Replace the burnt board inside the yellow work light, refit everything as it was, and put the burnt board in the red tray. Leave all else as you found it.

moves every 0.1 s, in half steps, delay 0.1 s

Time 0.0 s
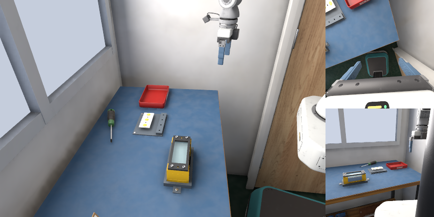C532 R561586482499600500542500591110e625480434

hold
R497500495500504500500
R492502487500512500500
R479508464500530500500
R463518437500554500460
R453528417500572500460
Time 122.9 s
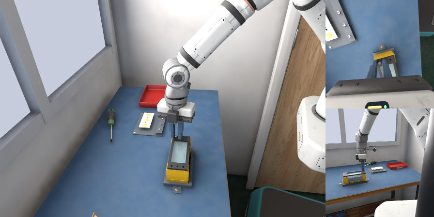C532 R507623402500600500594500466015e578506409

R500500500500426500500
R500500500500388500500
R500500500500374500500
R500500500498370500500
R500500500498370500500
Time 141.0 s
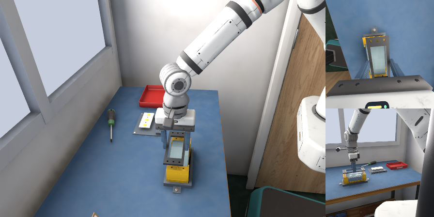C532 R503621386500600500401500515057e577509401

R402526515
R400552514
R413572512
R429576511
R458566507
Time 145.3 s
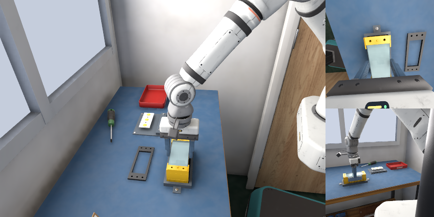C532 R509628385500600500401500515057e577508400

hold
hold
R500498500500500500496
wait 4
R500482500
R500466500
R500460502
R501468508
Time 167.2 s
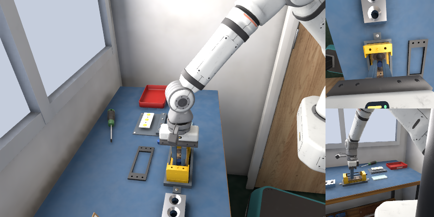C532 R508633380499600492401500515014e575511399

hold
R500498500509500497500
R500492500517500497500
R498478500514500498500
R496462497
R488446488
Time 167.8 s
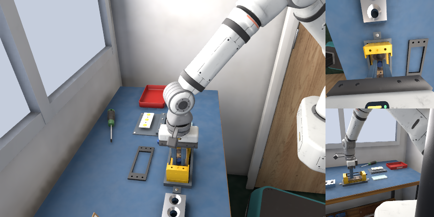C532 R508630380500600500401500515014e576510397

R478442474
R464460460
R455484450
R448500445
R446506443
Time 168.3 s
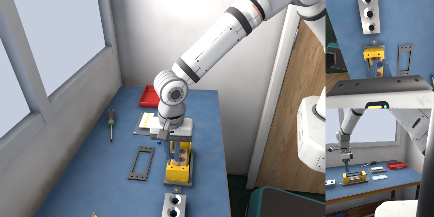C532 R500620371500600500401500515014e574514393

R448526445
R452552446
R459574453
R469578465
R481566479
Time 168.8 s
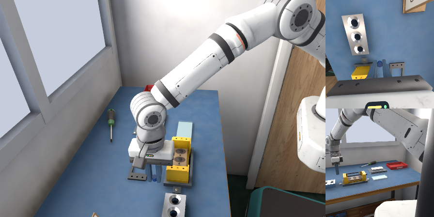C532 R488631358501600500401501515014e565532385

R489548490
R496528497
R500514500
hold
hold
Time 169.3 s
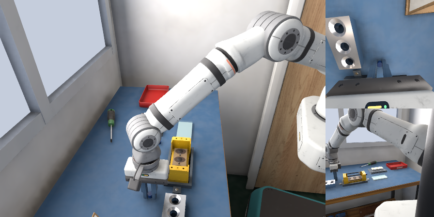C532 R486640356500600500401500515015e563537384

hold
R502502500500500500512
hold
R500502500
hold
hold
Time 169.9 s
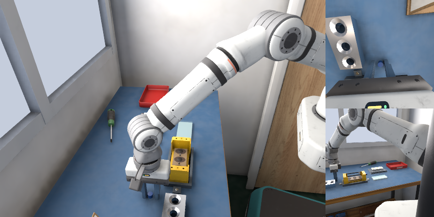C532 R487640356500600500401500515026e563537384

hold
R498486502
R501464504500500500530
R513430518
R528406537
R545414558
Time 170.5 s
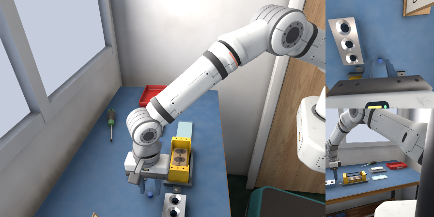C532 R488631358500600500401500515042e567527387

R557440572
R564472581
R564494581
R561524575
R553544563
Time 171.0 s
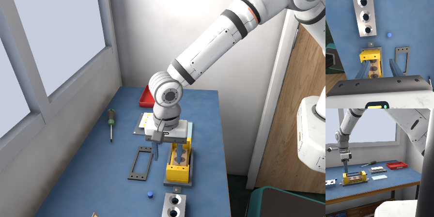C532 R501621375499600500401499515056e576511396

R536546542
R519532523
R507518507
hold
R500500500
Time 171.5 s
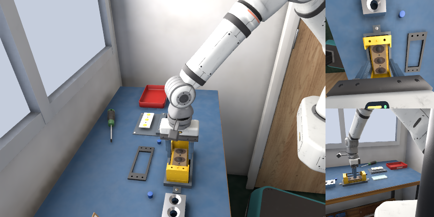C532 R509630385500600500401500515056e576509400

hold
hold
hold
R500510500
R500520500
R500522500
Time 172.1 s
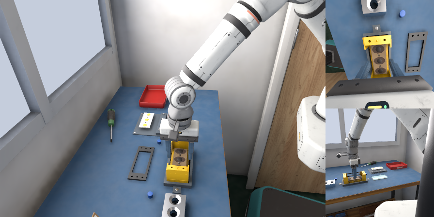C532 R509631385500600500401500515056e575510400

R502516500
R502508500
hold
hold
R500500500500500500485
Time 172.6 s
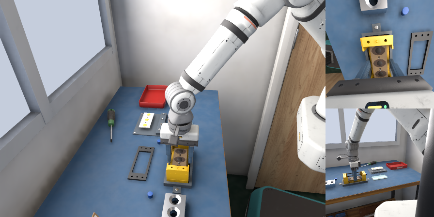C532 R509634385500600500401500515056e574511400

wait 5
R500500500500500500496
hold
hold
R500482500
R500462500
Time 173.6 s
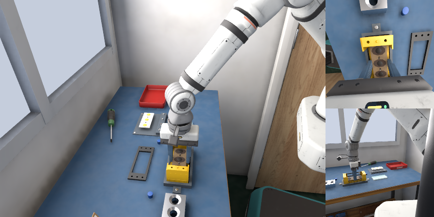C532 R509634385500600500401500515043e575511400

R500438500
R500430502
R495448517
R494476538
R487496569
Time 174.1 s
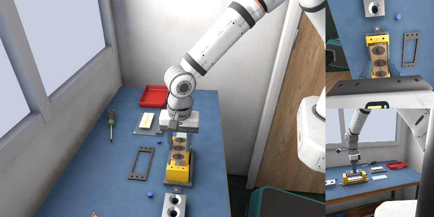C532 R509621387500600500401500515043e580505403

R483498592
R481500606
R480502610
R480504610
R482506611
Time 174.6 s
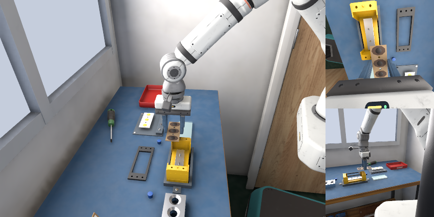C532 R504621411500600500401500515043e577506415

R482510611
R480512610
R480514610
R480516610
R480518610
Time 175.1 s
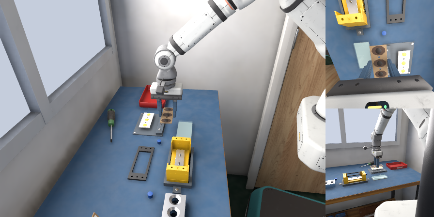C532 R499624439500600500401500515043e573512429

R480518610
R480518610
R480516610
R480514610500500500500
R480512610
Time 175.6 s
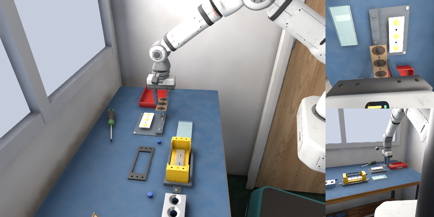C532 R494628467500600500401500514043e569523444

R480510610
R481508608
R482506600
R484504589
R488502563
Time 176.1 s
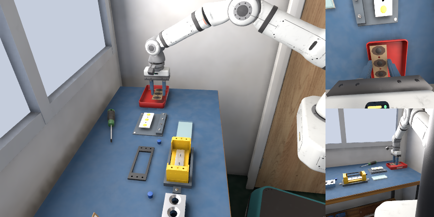C532 R489631494500600500401500514043e566538458

R494500536
R498498512
hold
hold
R500500500
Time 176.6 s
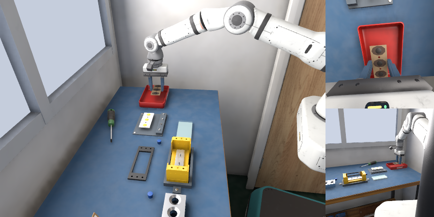C532 R488631501500600500401500514043e566542460

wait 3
R504508499
R507520497
R505534497
R502538498
R500532500
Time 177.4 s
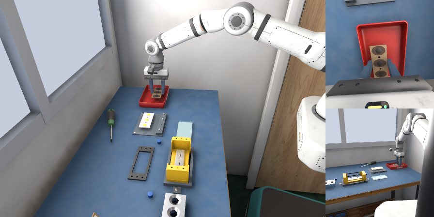C532 R489637501500600500401500514043e565544460

R500518500
hold
hold
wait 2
R502500500500500500510
R502500500500500500508
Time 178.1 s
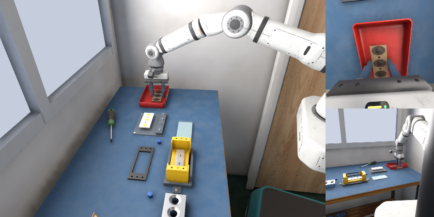C532 R489639501500600500401500514043e565545461

hold
hold
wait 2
R500492500
R500482500
R498462498
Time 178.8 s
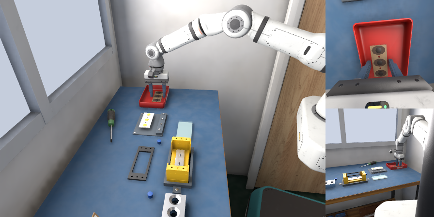C532 R489638501500600500401500514051e565544461

R497450491500500500505
R495454469
R489468444
R483484414
R480492398
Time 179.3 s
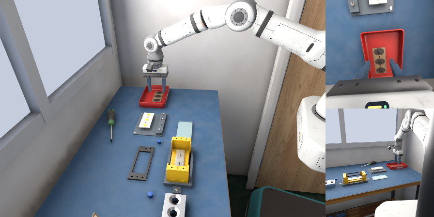C532 R487629493500600500401500514056e565536455

R480498387
R478500385
R478504385
R478506387
R478518395
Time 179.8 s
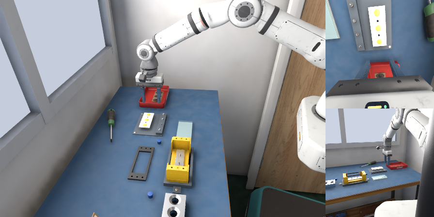C532 R482629465500600500401500515056e562532440

R483526406
R488526433
R492514462
R498504488
hold
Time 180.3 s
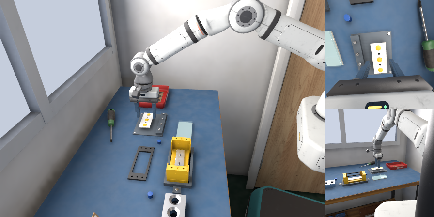C532 R478634447500600500401500515056e560534432

R500500500
hold
R500500500
hold
hold
hold
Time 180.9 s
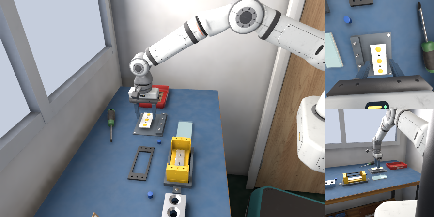C532 R478634447500600500401500515056e560534432

R502508498
R502514498
R502518498
R500514500
hold
hold
